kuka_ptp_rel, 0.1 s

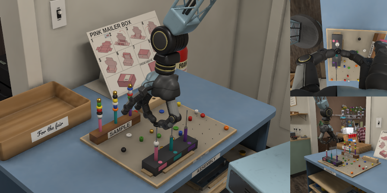R joints -10 25 12 126 4 28 0, 540 216 185, 0 13 -99, 95 30 4, 12, tips 0 -21 158, 30 111 168, 0 14 160, -30 111 167. Torso joints 617. Camera -453 796 919, 77 -42 -49, -47 -88 1

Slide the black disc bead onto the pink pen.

PTP_REL {A1 0.03, A2 0.52, A3 -0.06, A4 0.12, A5 -0.07, A6 -0.64, A7 -0.10}
GRIP(0.0)
